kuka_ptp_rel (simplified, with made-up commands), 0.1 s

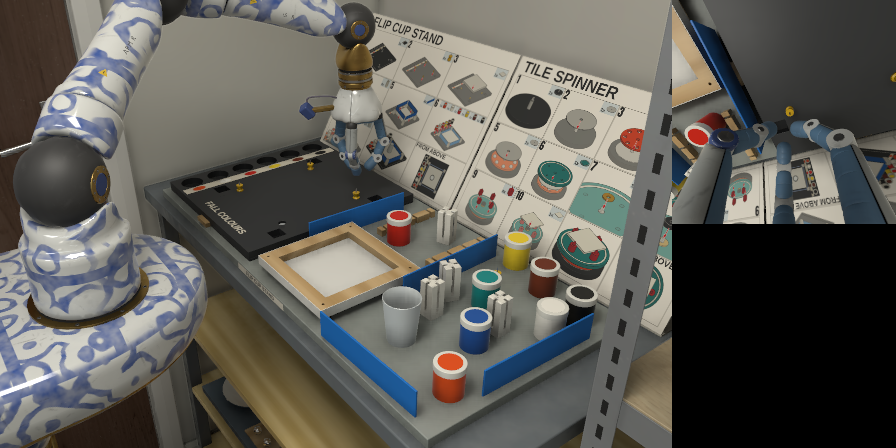R joints -46 56 -59 81 47 69 -58, 591 110 109, 1 -3 -100, 76 65 -1, 20, tips 0 -18 146, 15 8 146, -16 9 147. Torso joints 571. Base. Camera -85 -847 644, 47 73 -49, 83 -56 -3

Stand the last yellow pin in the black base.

PTP_REL {A1 1.17, A2 -0.29, A3 -1.28, A4 0.63, A5 0.57, A6 0.08, A7 0.82}
GRIP(21.0)
